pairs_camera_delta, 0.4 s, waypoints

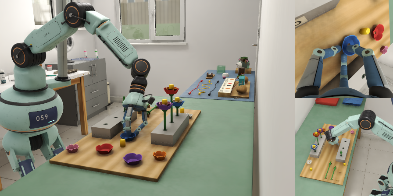R -62 127 1035, -13 96 -26, -96 -19 -19, 17, tips 0 -16 146, 15 8 146, -14 8 146. Base. Camera 406, -3 -97 -25

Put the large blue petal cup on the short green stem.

position x=-1 y=+3 z=+0 rotation rx=+0.0 ry=+0.0 rz=+0.3 grip=-10 thumb thumb_x=+0 thumb_y=+5 thumb_z=+0 index index_x=-5 index_y=-3 index_z=+0 middle middle_x=+5 middle_y=-4 middle_z=+0 | base forward=+0 left=+0 turn_left=+0.0
